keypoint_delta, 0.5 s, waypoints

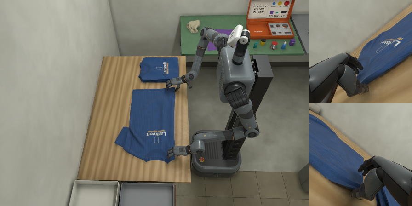R 65 1721 1367, -35 94 0, -94 -35 2, 55, tips 17 10 124, 27 82 126, 6 81 125, -16 83 122. L 57 1721 772, -35 94 1, 94 35 -1, 45, tips 17 -16 124, 26 -79 125, 6 -76 125, -15 -79 122. Base. Camera 1758, -4 81 58, 100 5 0

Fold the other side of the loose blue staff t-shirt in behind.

R493423506534502500515514501t500497500i501503499m500505500r500504499 L494425490534503501516512501t500503500i500497500m500495500r500498500 B500500500
